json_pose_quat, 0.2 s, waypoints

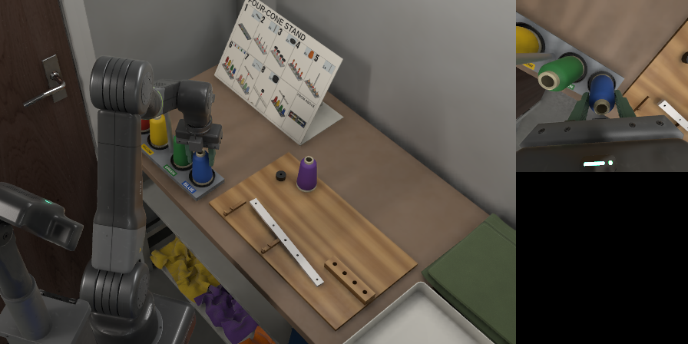R 536 -17 94, 1 0 -100, 10 -100 0, 46. Base. Camera -595 -490 1469, 63 18 -76, 28 -96 1
{"arm": {"position": [0.536, -0.017, 0.094], "rotation": [0.000, 0.999, 0.048, 0.003], "gripper": 0.046}, "base": [0.000, 0.000, 0.000]}

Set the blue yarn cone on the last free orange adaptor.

{"arm": {"position": [0.536, -0.016, 0.094], "rotation": [0.000, 0.999, 0.052, 0.002], "gripper": 0.063}}
